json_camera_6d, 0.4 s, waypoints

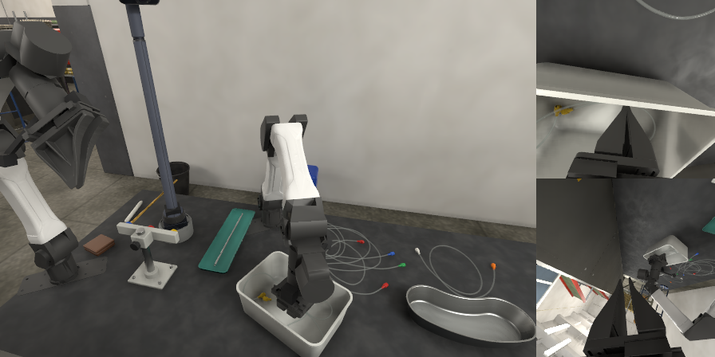R -315 5 467, 60 79 -7, 6 4 100, 11. L 95 290 661, -2 91 41, 75 28 -60, 0. Camera 602, 0 -87 -49
{"right": {"position": [-0.315, 0.005, 0.467], "rotation": [-0.795, 0.606, 0.025, 0.063, 0.041, 0.997], "gripper": 0.011}, "left": {"position": [0.095, 0.290, 0.661], "rotation": [0.663, -0.300, 0.686, 0.749, 0.285, -0.598], "gripper": 0.000}}

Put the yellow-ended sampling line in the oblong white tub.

{"right": {"position": [-0.315, 0.005, 0.467], "rotation": [-0.796, 0.605, 0.026, 0.063, 0.041, 0.997], "gripper": 0.011}, "left": {"position": [0.100, 0.295, 0.653], "rotation": [0.685, -0.288, 0.670, 0.729, 0.288, -0.621], "gripper": 0.000}}
